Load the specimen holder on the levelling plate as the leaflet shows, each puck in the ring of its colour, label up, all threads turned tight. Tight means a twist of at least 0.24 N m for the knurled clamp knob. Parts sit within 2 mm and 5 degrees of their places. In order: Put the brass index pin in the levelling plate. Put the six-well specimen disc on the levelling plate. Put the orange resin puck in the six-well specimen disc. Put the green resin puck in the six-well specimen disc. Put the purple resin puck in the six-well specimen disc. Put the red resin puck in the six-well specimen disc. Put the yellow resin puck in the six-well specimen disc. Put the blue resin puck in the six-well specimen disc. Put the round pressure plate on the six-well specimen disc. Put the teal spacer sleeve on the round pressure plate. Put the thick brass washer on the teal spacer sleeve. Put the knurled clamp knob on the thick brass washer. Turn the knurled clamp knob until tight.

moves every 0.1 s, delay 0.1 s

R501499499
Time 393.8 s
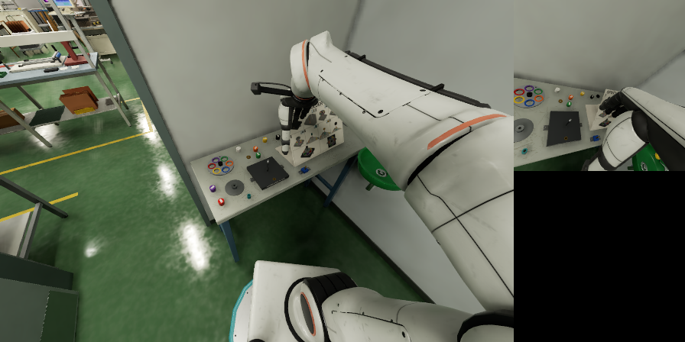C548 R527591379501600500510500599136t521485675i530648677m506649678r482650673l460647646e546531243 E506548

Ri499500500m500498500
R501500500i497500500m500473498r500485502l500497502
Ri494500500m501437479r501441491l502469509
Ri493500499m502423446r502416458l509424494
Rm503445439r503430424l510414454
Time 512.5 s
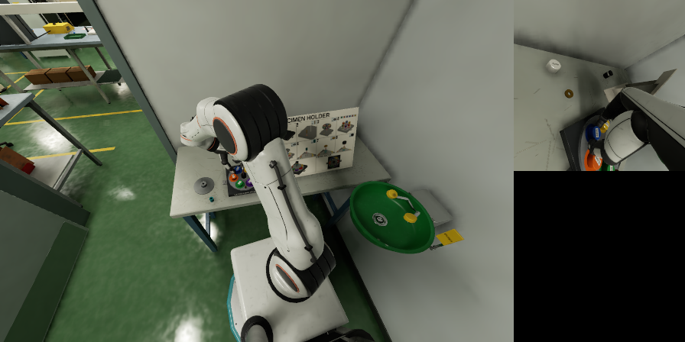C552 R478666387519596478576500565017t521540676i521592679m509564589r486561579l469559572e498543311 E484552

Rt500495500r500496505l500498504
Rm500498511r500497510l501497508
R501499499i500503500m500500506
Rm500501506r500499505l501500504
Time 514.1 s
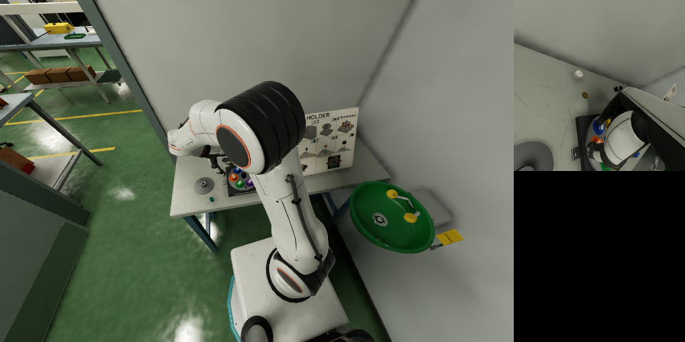C552 R465660382518598490551499586024t521535676i521599678m509562605r486557594l470556584e502537300 E484552

R479500488502483505500
R479500489502483506500
R479500488501483506500
R479500488501483506500
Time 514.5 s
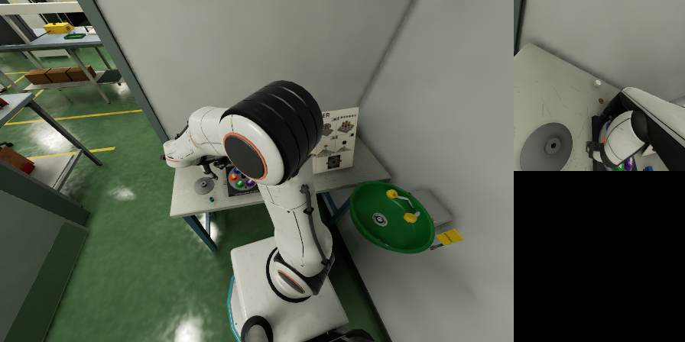C552 R454661377513599497526500596024t521535676i521599678m509562605r486557594l470556584e506534294 E484552

R479500489501483506500
R479500489500483506500
R480500489500483506500
R482501490500485506500
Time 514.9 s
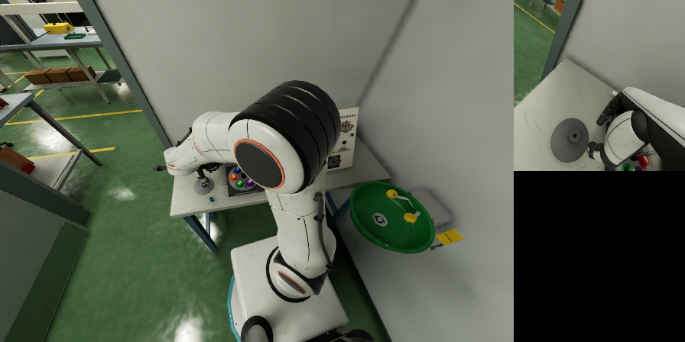C552 R444661372507600500500500600024t521535676i521599678m509562605r486557594l470556584e509532290 E484552

R485502492499488505500
R490505495499491503500
R494507498500494503500
R498506499
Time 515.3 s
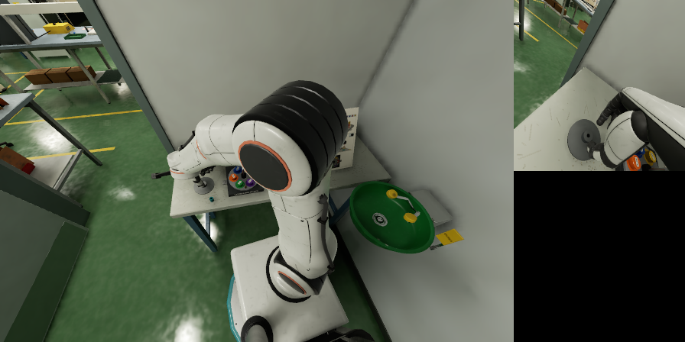C552 R437663369502600500483500598024t521535676i521599678m509562605r486557594l470556584e510532289 E484552

hold
hold
hold
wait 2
R501505500
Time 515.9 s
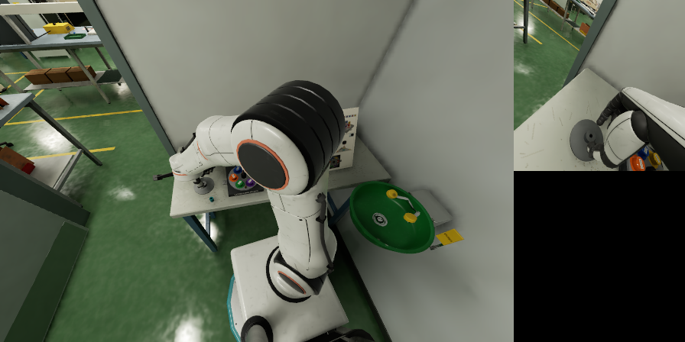C552 R437665369500600500482500598024t521535676i521599678m509562605r486557594l470556584e510532290 E484552

R501511500
R501513500
R501511500
R502509500500500500500
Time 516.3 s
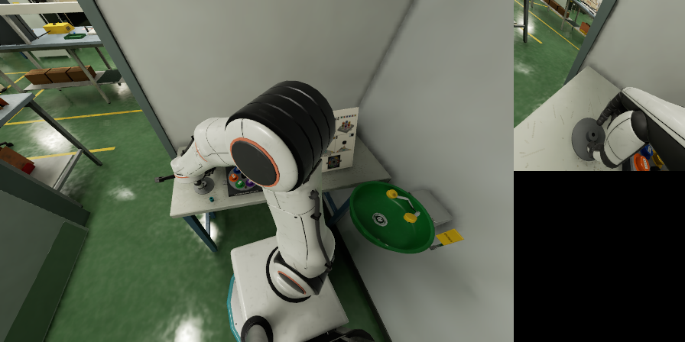C552 R437669369500600500482500598024t521535676i521599678m509562605r486557594l470556584e507533291 E484552

R502507500
R501504500
hold
Rt500501500i500501500
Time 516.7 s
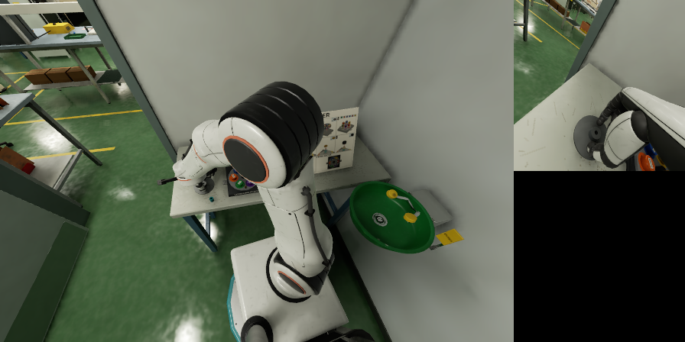C552 R437672369500600500482500598024t521535676i521599678m509562605r486557594l470556584e505534293 E484552

Rt500505499i500497500m500500499r500500499l500500499
Rt501509498i501493499m500500496r500500496l500500496
Rt501515497i502486497m500499495
Rt501517496i502483496m500500495r500500496l501501496
Rm500500495r500500496l501501496
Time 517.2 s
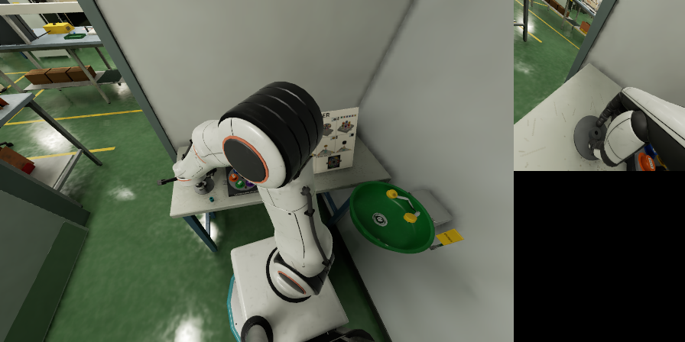C552 R437672369500600500482500598012t522543675i523592676m509562602r486557590l470556581e505534293 E484552

Rt501513497i501488497m500500496r500500496
Ri501487497m500500496r500501496l500501497
Rt501514497m500500496r499501496l500501497
Rt501512497i501489497m500500496r499501496l500501497
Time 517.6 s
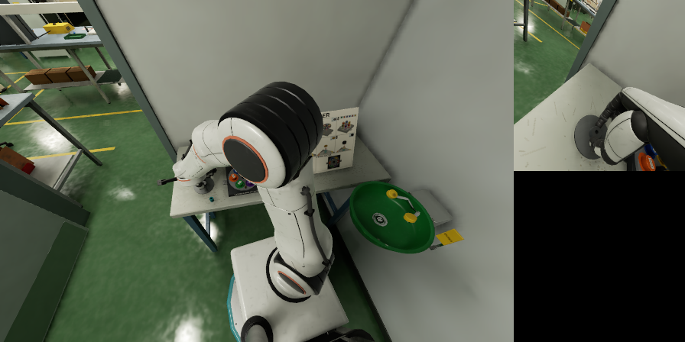C552 R437672369500600500482500598008t522546675i522589676m509561596r486557586l470557577e505534293 E484552

Rt501506499i501494499m500500496r499501496l500501497
R501498500t500504499i501496499m500501496l500501497
R501490500r500502498l500501498
R502480500t500506499i501494499m500502498
